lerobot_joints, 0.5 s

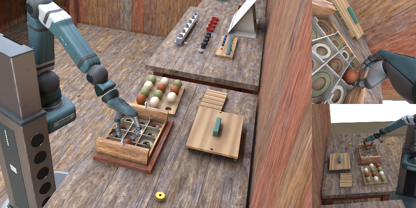R joints 92 -2 127 6 -27, 42 -491 86, -28 -24 -93, 33 -93 14, 39, tips 15 20 124, 21 74 126, 4 73 125. Torso joints 469. Base. Camera -700 -1158 858, 68 50 -54, 62 -78 6
{"j1.pos": 91.9, "j2.pos": -1.6, "j3.pos": 126.6, "j4.pos": 6.2, "j5.pos": -26.7, "grip.pos": 41, "thumb_x.pos": 14.9, "thumb_y.pos": 19.6, "thumb_z.pos": 124.4, "index_x.pos": 21.2, "index_y.pos": 74.3, "index_z.pos": 125.6, "middle_x.pos": 3.6, "middle_y.pos": 73.5, "middle_z.pos": 124.9, "t1.pos": 468.9, "forward.pos": 0.0, "left.pos": 0.0, "turn_left.pos": 0.0}

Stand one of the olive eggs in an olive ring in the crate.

{"j1.pos": 83.6, "j2.pos": -6.5, "j3.pos": 123.7, "j4.pos": 16.2, "j5.pos": -22.7, "grip.pos": 45, "thumb_x.pos": 14.9, "thumb_y.pos": 17.7, "thumb_z.pos": 124.4, "index_x.pos": 21.2, "index_y.pos": 76.2, "index_z.pos": 125.7, "middle_x.pos": 3.6, "middle_y.pos": 76.5, "middle_z.pos": 125.9, "t1.pos": 468.9, "forward.pos": 0.0, "left.pos": 0.0, "turn_left.pos": 0.0}
